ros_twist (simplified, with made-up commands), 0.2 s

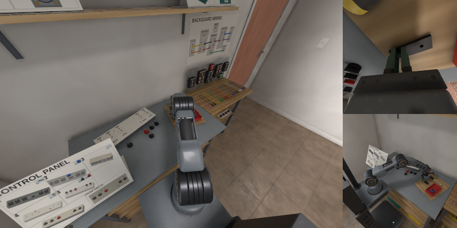R 569 -278 28, 0 0 -100, -46 -89 0, 10. Base. Camera 8 122 750, 59 -39 -71, -54 -84 0

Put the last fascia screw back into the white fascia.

twist: {linear: {x: 0.001, y: 0.003, z: 0.043}, angular: {x: 0.00, y: 0.00, z: 0.02}}
gripper: {position: 0.000}
cmd_vel: {linear: {x: 0.000, y: 0.000}, angular: {z: 0.00}}
